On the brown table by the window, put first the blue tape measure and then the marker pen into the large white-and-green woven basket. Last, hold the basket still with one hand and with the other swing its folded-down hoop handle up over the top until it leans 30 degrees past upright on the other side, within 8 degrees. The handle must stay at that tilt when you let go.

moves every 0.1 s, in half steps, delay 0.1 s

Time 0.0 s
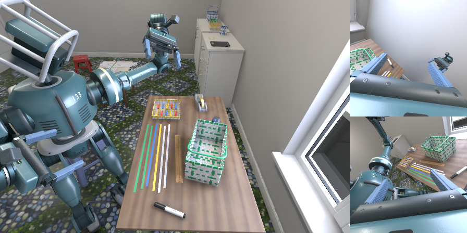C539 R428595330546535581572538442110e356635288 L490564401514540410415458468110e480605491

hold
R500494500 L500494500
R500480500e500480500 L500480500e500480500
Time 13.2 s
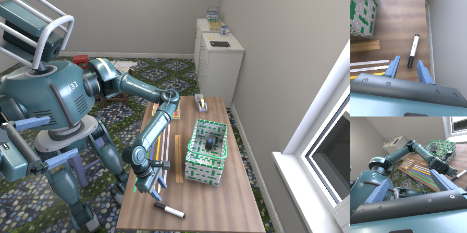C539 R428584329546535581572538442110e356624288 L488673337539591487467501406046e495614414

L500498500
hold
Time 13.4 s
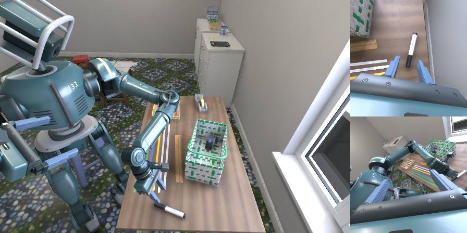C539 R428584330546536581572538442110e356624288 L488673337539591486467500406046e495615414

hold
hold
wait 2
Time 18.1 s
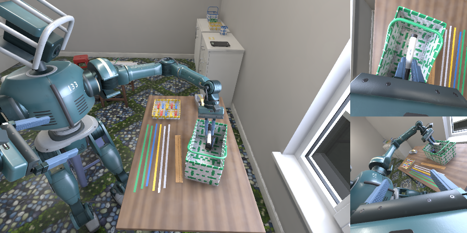C539 R428584330546535581572538442110e356624288 L541650398499591459401506515016e491602476

L500580472e510514478
L500586470e512514472
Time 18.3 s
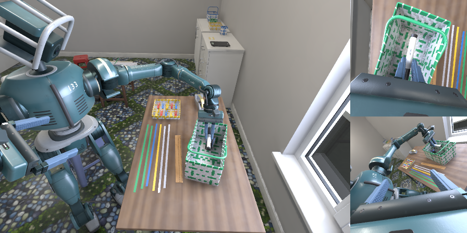C539 R428584330546535581572538442110e356624288 L541656396499591459401506515016e492603474

L498588470
L498588472
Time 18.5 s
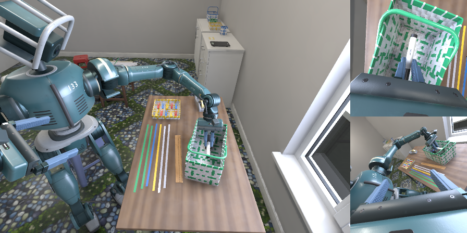C539 R428584330546535581572538442110e356623288 L541666393499591459401505515016e494605471

L500584474
L500576476
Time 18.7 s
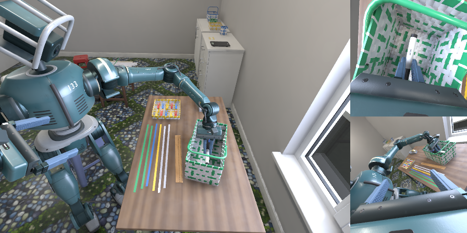C539 R428584330546535581572538442110e356624288 L541676389499591459401505515016e495608468

L498558480500502500500
L498540486
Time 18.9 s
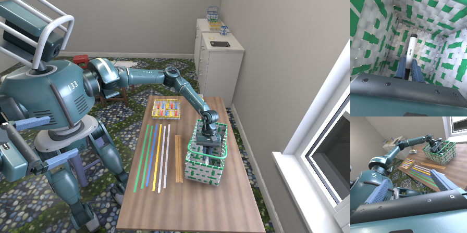C539 R428584329546536581572538442110e356624288 L541685387499591459401505515016e496611463

L500522494
L500508498500500500514
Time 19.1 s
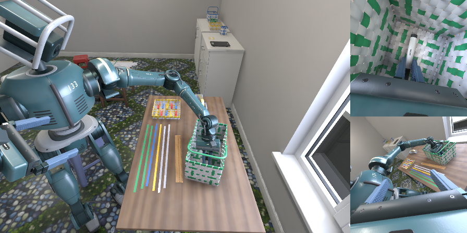C539 R428584329546536581572538442110e356624288 L541689385499591459401505516016e496613461

hold
hold
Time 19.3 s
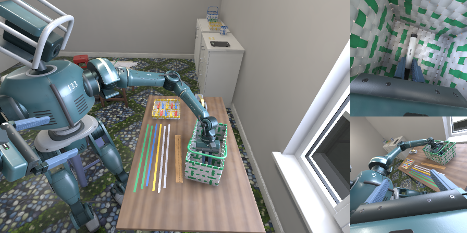C539 R428584330546535581572538442110e356623288 L541690385498591459401505516022e496614461

L500500500
hold
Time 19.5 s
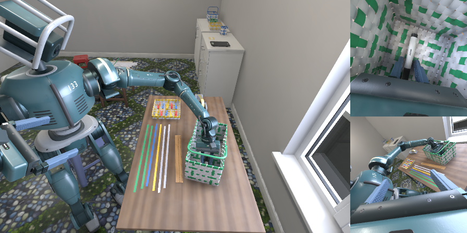C539 R428584329546535581572538442110e356624288 L541690385498591459401505516030e496614460

hold
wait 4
L500464510
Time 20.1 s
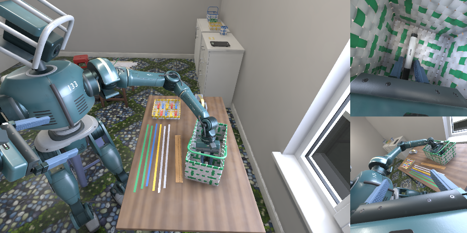C539 R428584330546535581572538442110e356624288 L541690385498591459401505516030e496614460

L500426524
L502406532
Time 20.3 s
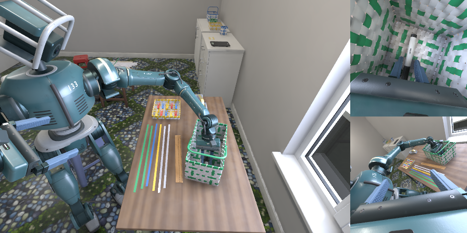C539 R428584329546535581572538442110e356624288 L541685386499591459401505516030e496613462

L502400532500498500500
L502398530
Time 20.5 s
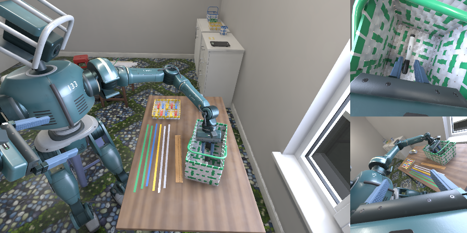C539 R428584330546535581572538442110e356624288 L541674390499591459401506515030e495609467

L500404528500494502500
L500424512498482504500
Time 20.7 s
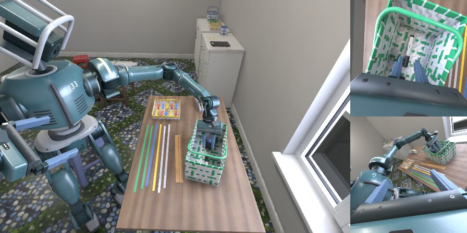C539 R428584330546535581572538442110e356624288 L541663393499591459401506514030e493605471

L498450496496470506500
L496470488494466508500
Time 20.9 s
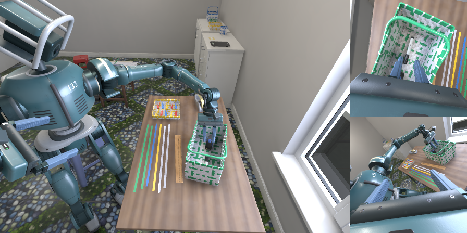C539 R428584330546535581572538442110e356624288 L541656394501591458400504506030e492603474

L498480484494466508500
L498486482496464506500
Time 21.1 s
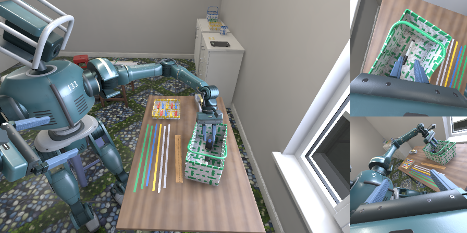C539 R428584330546535581572538442110e356624288 L541653393504590456400501492030e492602475

L496490480496464506497
L496492480494464506500
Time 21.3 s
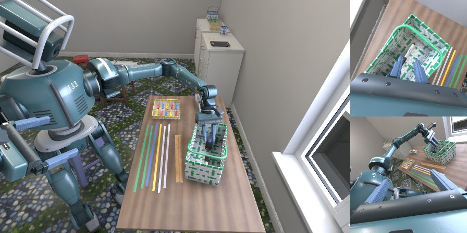C539 R428584330546535581572538442110e356624288 L540652391508590456402498479028e492602475

L498494480494466506500
L498494480494466508500e504494496
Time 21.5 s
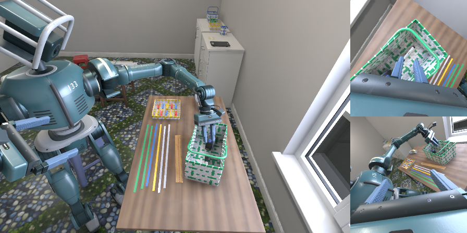C539 R428584330546535581572538442110e356624288 L540651389512589456406495466027e492602475

L498494480494464508500e506492490
L496494480496464506500
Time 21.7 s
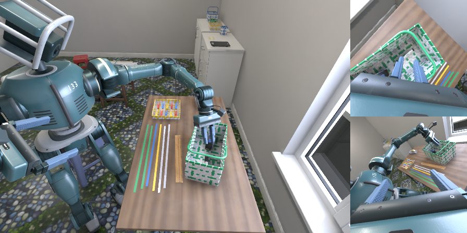C539 R428584329546536581572538442110e356624288 L540650387515588455412492454027e492601475

L496496480496464506500
L496494482494466508500
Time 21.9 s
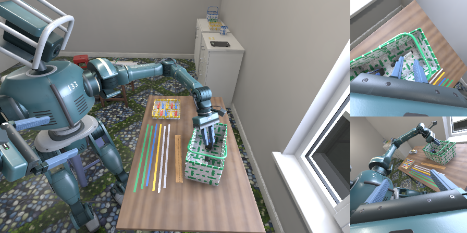C539 R428584329546536581572538442110e356624288 L539650384519588457419489443027e493601474

L498492482494466508500
L496494480496464506500
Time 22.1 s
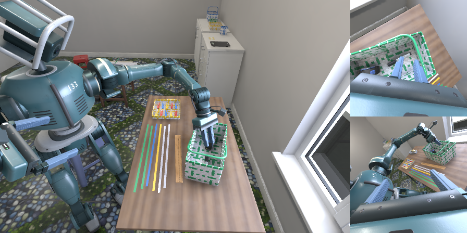C539 R428584329546536581572538442110e356624288 L539649382522588457428485433027e493601473

L496494480496464506500
L496492482494464506500
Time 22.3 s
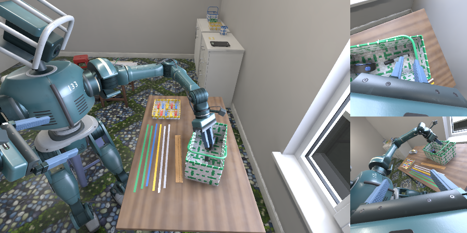C539 R428584329546535581572538442110e356624288 L538648380525588459438483424027e494601471

L496492482494464508500
L496492482496466508500
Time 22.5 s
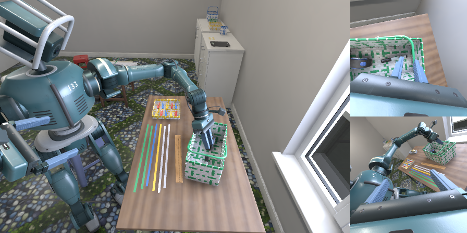C539 R428584330546536581572538442110e356624288 L538647378528588461449479416027e495601469

L498492482496466506500
L498492486496470506500
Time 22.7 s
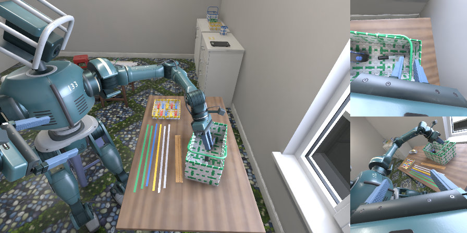C539 R428584329546535581572538442110e356624288 L538647376531588464461477411027e496601467

L498494490496478504500
L498496494498488502500
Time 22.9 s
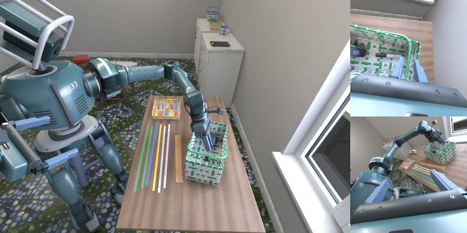C539 R428584330546535581572538442110e356624288 L538646375532588466471475408027e496601465

hold
L500500500
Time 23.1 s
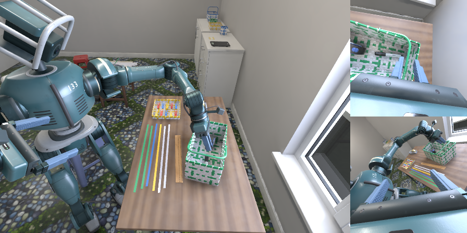C539 R428584330546535581572538442110e356624288 L537645374533588467475474407027e497601464

hold
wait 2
L506520494
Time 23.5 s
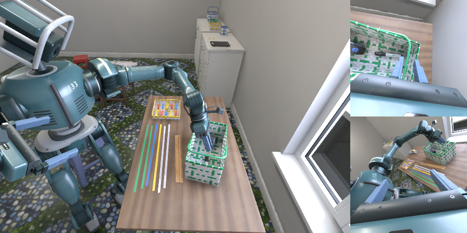C539 R428584330546535581572538442110e356624288 L537646374533588467475474407027e497601464

L512538486
L514548484
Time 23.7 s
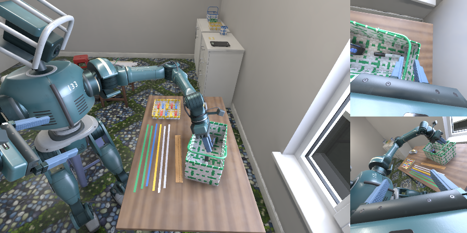C539 R428584330546535581572538442110e356624288 L538648373533588467475474407027e497601463

L514544484e506504480
L512542486e506506478
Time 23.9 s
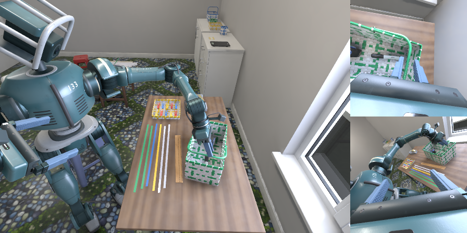C539 R428584329546536581572538442110e356624288 L540654372533588467475474407027e497603461

L512536488500500500473
L508524492
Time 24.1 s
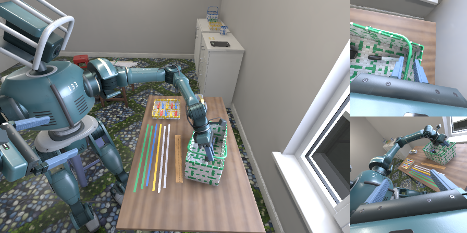C539 R428584329546536581572538442110e356624288 L541658370533588467475474407027e498603459

hold
L500500500
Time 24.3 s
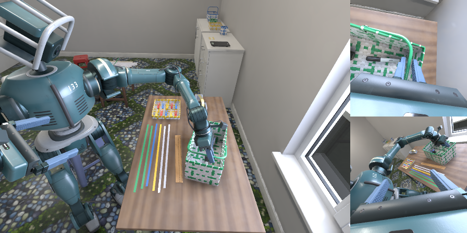C539 R428584329546536581572538442110e356624288 L542660369533588467475474407013e498605458

hold
hold
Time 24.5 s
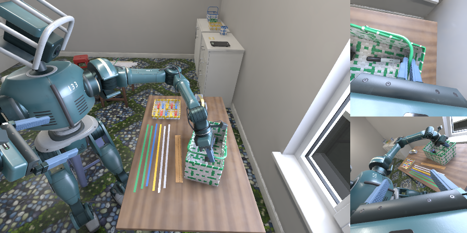C539 R428584330546535581572538442110e356624288 L542660369533588467475474407007e498605458

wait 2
R538530506494514500460 L500500472
R574560512488528500460 L500498446
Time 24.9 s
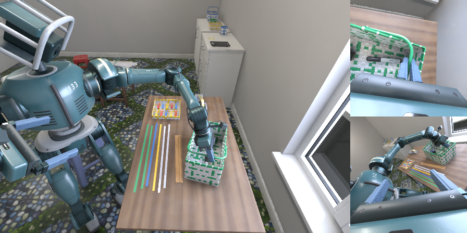C539 R429584330547536580571538441109e356624288 L542660369533588467475474407007e498605458

R588572512488532500460 L498498428
R588570513488532500460 L494498426
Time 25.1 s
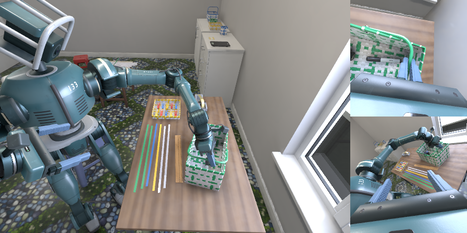C539 R438592331556540572564535431091e357626289 L542660362533589467475474407007e499605452

R588570513486532500460 L492498426
R588570513486534500460 L492498428
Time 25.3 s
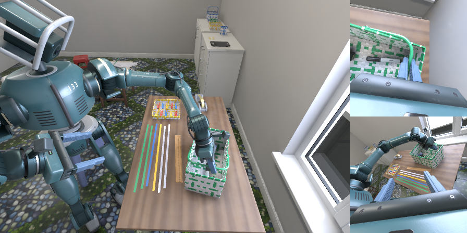C539 R448600332564543564555532423073e358628290 L541660354533589467475475407007e500606445

R586570513486534498460 L490500440
R586570512486534498466 L492500456
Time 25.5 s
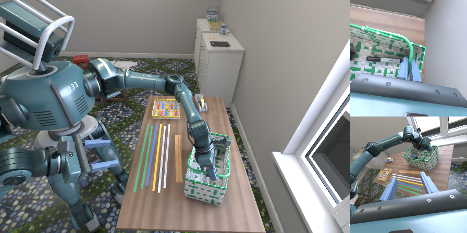C539 R458607334572546553545528415055e361629291 L541660346533589467475475407007e500606437

R586570513488534500500e544522528 L496500476
R586570513488534500500e550524534
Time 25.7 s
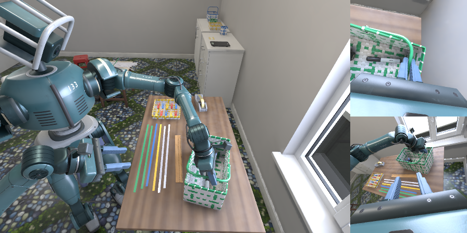C539 R467615335578548541534523409037e364631293 L540660342533589467475475407007e500607432

R586568513486534498500e554522538
R586568510486534498500e558522544
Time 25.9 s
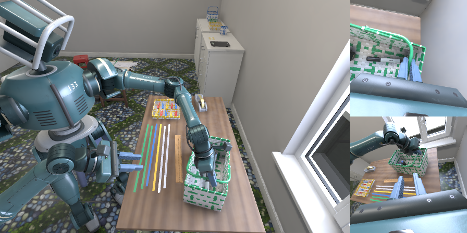C539 R477622336582549529522519404025e370634297 L540660342533589467475475407007e500606431

R586568510486532500500e560524552
R584568510486534500500e562522560 L500500500
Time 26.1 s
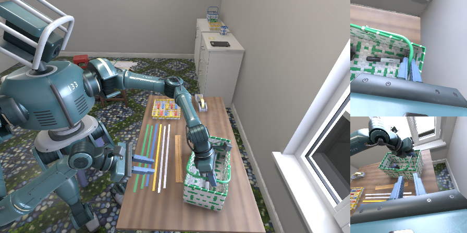C539 R486630337585550516510514402025e376636301 L540660342533589467475475407007e500606431

R582566510486534500500
R580564510486532498500
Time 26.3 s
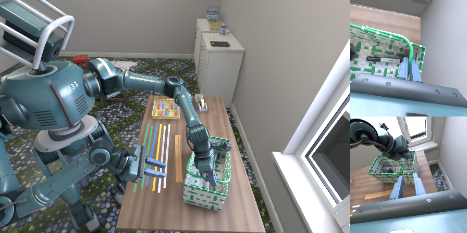C539 R495637338586551503498509400025e383638308 L540660342533589467475475407007e500606431

R574560512488530498500e560486552
R566556510490528500500e564432520
